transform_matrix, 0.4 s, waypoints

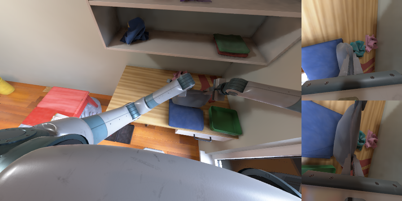R 630 -308 1042, 50 14 -86, 86 4 51, 7. L 621 -126 1041, 50 -9 -86, 87 4 50, 11. Base. Head 10 58. Camera 124 8 1642, 52 9 -85, 17 -98 0
right matrix: -0.104 0.862 0.497 0.630 0.990 0.041 0.136 -0.308 0.097 0.506 -0.857 1.042; gripper: 0.007
left matrix: 0.009 0.866 0.501 0.621 0.995 0.039 -0.087 -0.126 -0.095 0.499 -0.861 1.041; gripper: 0.011
base: 0.000 0.000 0.000
head: 0.174 1.013

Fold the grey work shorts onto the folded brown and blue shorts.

right matrix: -0.102 0.862 0.497 0.592 0.990 0.039 0.136 -0.310 0.098 0.506 -0.857 1.007; gripper: 0.006
left matrix: 0.004 0.869 0.495 0.583 0.996 0.043 -0.084 -0.125 -0.094 0.493 -0.865 1.007; gripper: 0.006
